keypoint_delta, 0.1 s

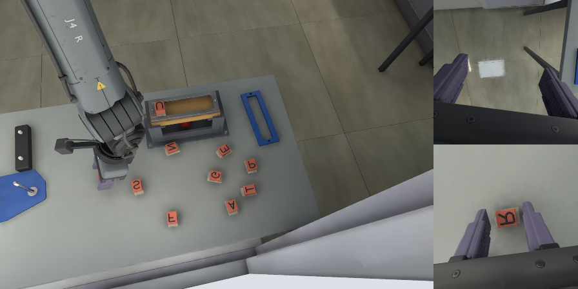R -232 682 206, -41 90 -15, -35 0 94, 44. L 508 406 323, -6 99 -16, -100 -6 4, 94. Base. Camera 1536, 5 92 39, 100 -5 0

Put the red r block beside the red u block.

R497507498500500501499501501 L500500500 B500500500
